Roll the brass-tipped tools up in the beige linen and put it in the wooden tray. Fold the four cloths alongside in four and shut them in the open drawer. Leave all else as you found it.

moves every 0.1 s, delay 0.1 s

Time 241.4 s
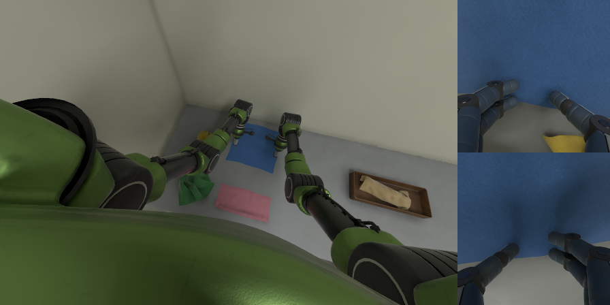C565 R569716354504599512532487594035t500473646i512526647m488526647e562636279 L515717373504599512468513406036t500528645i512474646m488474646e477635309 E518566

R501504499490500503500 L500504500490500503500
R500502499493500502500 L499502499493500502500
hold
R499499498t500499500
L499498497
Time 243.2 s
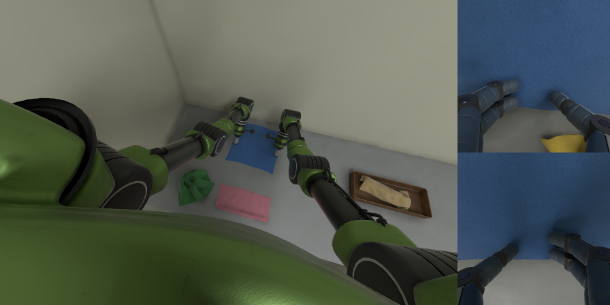C565 R569718354501600500532500595036t500473646i512526647m488526647e564626292 L515718373500600500468500405036t500528645i512474646m488474646e483624321 E518566

R499500498 L499500498
R499501498 L499501498
R499502499 L499502499
hold
hold
R500501498
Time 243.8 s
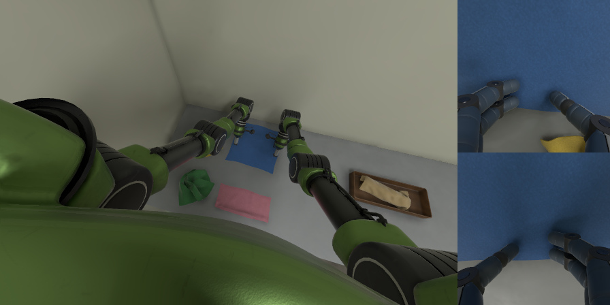C565 R569719354501600500532500595036t500473646i512526647m488526646e564625293 L515719373500600500468500405036t500528645i512474646m488475646e483623322 E518566

Lt500499500
Rt500500499 Lm500499501
hold
Rt500505500i500496500m500496500 Lt500496500i500503500m500503500
Rt500504500i500495500 L499501498t500495500i500504500m500504500
Rt500504500m500496500 Lt500495500i500504500m500505500
Rt500505500i500495500m500496500 Lt500495500i500504500
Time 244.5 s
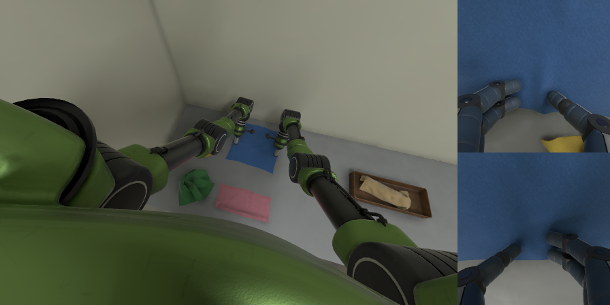C565 R569719355501600500532499595029t500476645i512522646m488523646e564625293 L515719373500600500468500405030t500524645i512477646m488477646e483623322 E518566

Ri500496500m500496500 Lt500495500i500504500m500504500
R499501498t500504500i500496500 Lt500495500i500504500m500504500
Rt500505500i500496500m500496500 Lt500496500i500504500m500504500
Ri500496500 Lt500496500i500504500m500504500
Rt500504500i500496500m500497500 Lt500496500i500504500m500504500
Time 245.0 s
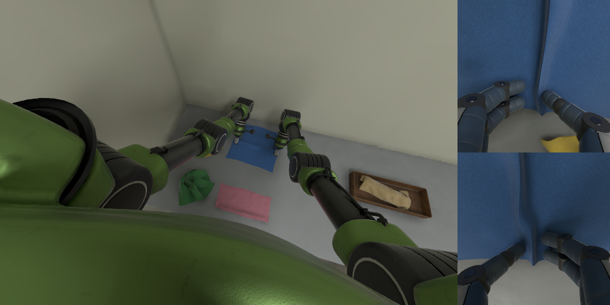C565 R569719355501600500532500595018t500482645i512517646m488518646e565625294 L515719373500600500468500405018t500517645i512482646m488483646e484623322 E518566

Rt500505500i500496500m500497500 Lt500496500i500504500m500504500
R500502498i500496501m500497501 Lt500496500i500504500m500504500
Rt500504500i500496500m500497501 Lt500496501i500504501m500504501
R500501497t500504500i500496500m500497500 L499501498i500504501
Rt500504500i500496500m500496500 Lt500496500i500504500m500504500
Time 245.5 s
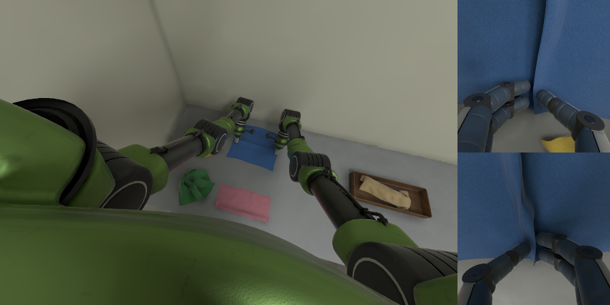C565 R569719355501600500532500595007t500488645i512511646m488513646e565625294 L515719373500600500468500405006t500511645i512488647m488488646e484623322 E518566

Rt500504500i500496500 Lt500495500i500506500m500505500
Rt500504500i500496500m500497500 Lt500495500i500506500m500505500
Rt500505500i500496500m500496500 Lt500499500i500506500m500505500
Rt500506500i500495500 L499501498t500500499i500507499m500506499
Rt500501499m500495500 Li500507499m500506499
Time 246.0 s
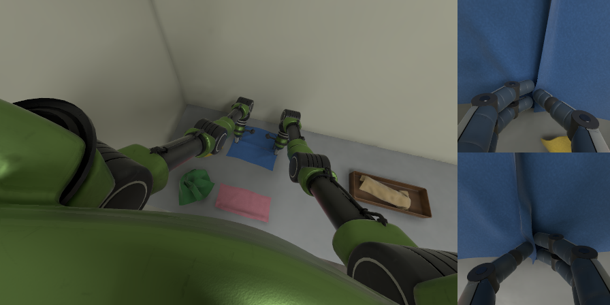C565 R569718355501600500532500595001t500491647i512508647m488510647e565625294 L515719373500600500468500405000t500509646i512493648m488493647e484623323 E518566

Rt500501499i500499499m500495500 Li500507499m500506500
R500502498m500494500 Li500502499m500503500
Rm500494499 Lt500494498i500504498m500503498
R500501497m500494499 Lt500490497i500507497m500505497
Rt500504498i500498499m500498499 Lt500489496i500508497m500506497
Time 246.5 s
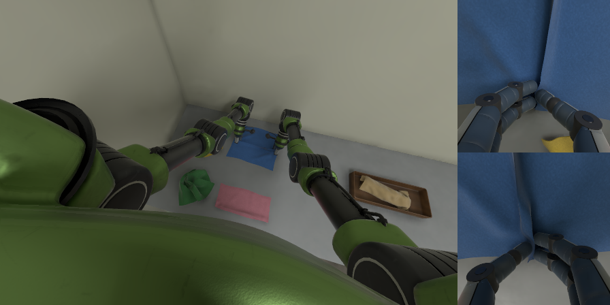C565 R569718355501600500532500595000t500490646i512509647m488506647e565625294 L515719373500600500468500405000t500510646i512496647m488496647e484623322 E518566

Rt500508497i500495498m500495498
Rt500511495i500493497m500493496
R500501498m500493497
hold
R500501498
R500502498 L498502498
hold
R500501498 L499501498
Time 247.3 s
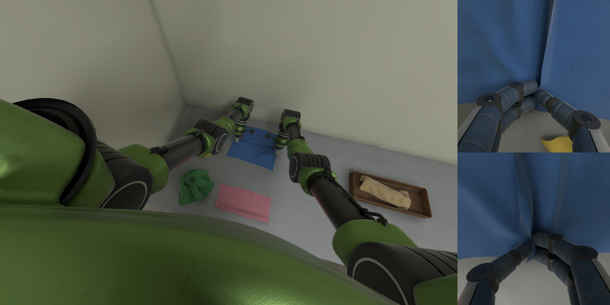C565 R569719355501600500532500595000t500491646i512508646m488506647e565625294 L515719373500600500468500405000t500509646i512496647m488496647e484623322 E518566

hold
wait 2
R500502498 L498502498
hold
R500501498 L498501498
hold
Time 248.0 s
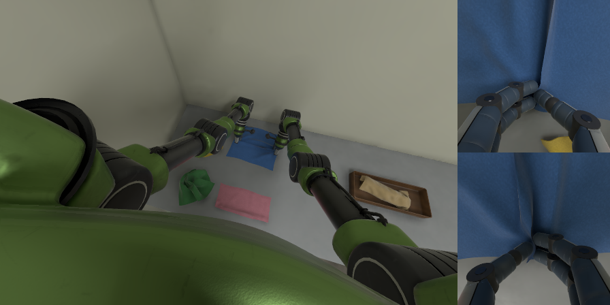C565 R569719355501600500532500595000t500491646i512508646m488506647e565625294 L515719373500600500468500405000t500509646i512496647m488496647e484623323 E518566

hold
L499502498
R500502498
hold
R500501498 L498501498
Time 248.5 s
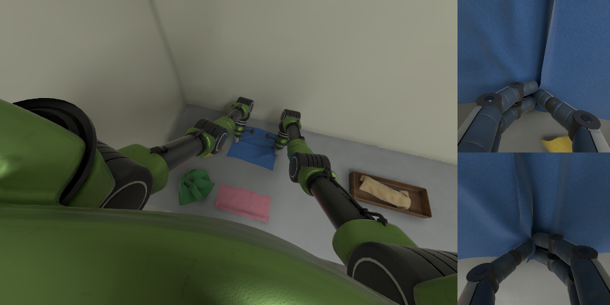C565 R569719355501600500532500595000t500491646i512508646m488506647e565625294 L515719373500600500468500405000t500509646i512496647m488496647e484623323 E518566

hold
hold
hold
R500502498 L499502498
hold
hold
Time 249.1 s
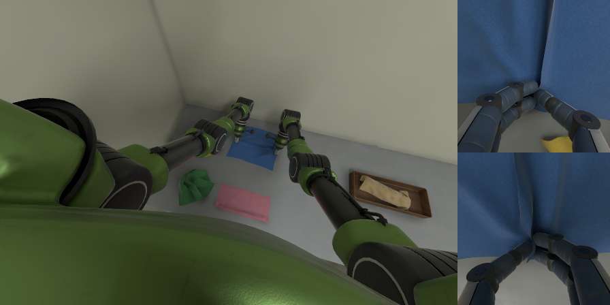C565 R569719355501600500532500595000t500491646i512508646m488506647e564625294 L515719373500600500468500405000t500509646i512496647m488496647e484623323 E518566

hold
hold
R500500498502500500500 L498500497502500500500
R499498497505500499500 L498498496505500499500
R499494496508500498500 L498494495508500497500
R498490494511500497500 L498491494511500496500
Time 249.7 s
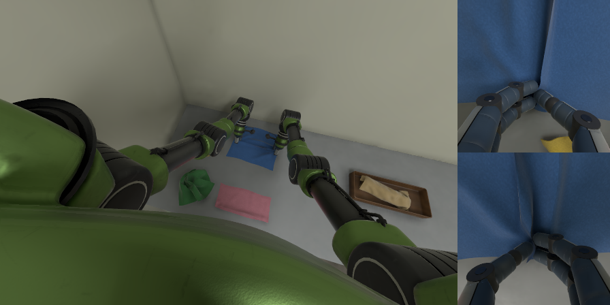C565 R569718354501600503532497595000t500491646i512508646m488506647e564630288 L515718373501600503468503405000t500509646i512497647m488496647e481629316 E518566

R498487493513500496500i500493498 L497488493513500496500
R498487493513500496500 L497487492513500496500m500506497
R499489495512500496500 L498488493511500497500
R500492496509500497500 L499491496509500497500
R500496498 L500495498
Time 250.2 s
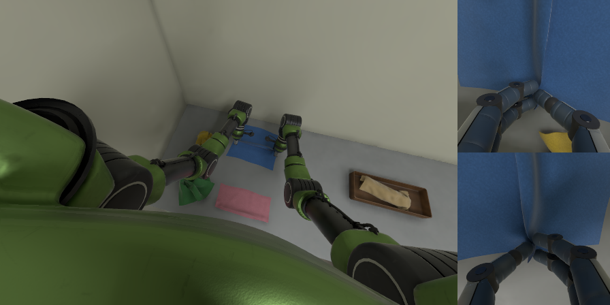C565 R569714353506598520531479593000t500491646i512507647m488506647e561640273 L514714371506598519468520407000t500508646i512497647m488497646e474640302 E518566

R500498499
hold
hold
hold
hold
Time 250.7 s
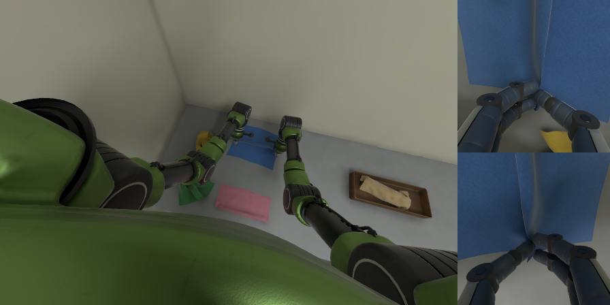C565 R569713353507597523531476592000t500491646i512507647m488506647e561641271 L514713371507597522469524408000t500508646i512497647m488497646e473640300 E518566

hold
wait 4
R500497498502500499500 L499497498502500500500
R500494498503500499500 L499494498503499499500
R499489496506500498500 L499489496506499498500
R499484495508500497500 L499484495509499497500
